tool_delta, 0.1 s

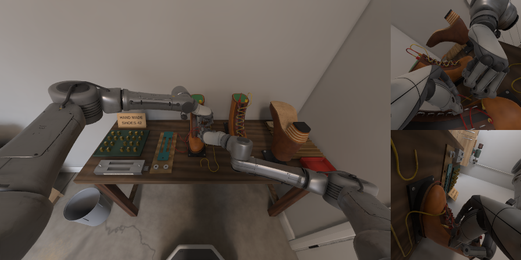R 62 485 521, -8 33 94, -100 -4 -7, 5, tips 17 36 122, 18 67 124, 7 47 80, -11 43 71. L 52 475 558, 3 98 19, -99 5 -9, 0, tips 18 -42 123, 20 -58 125, 7 -49 68, -11 -46 60. Base. Head 0 42. Camera 617, 0 67 74, 100 0 0

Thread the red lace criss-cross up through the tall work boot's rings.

R500503500500499495501t500500500i500500500m500500500r500500500 L502500499497502506500t501491497i501509496m500501500r500501501 B500500500
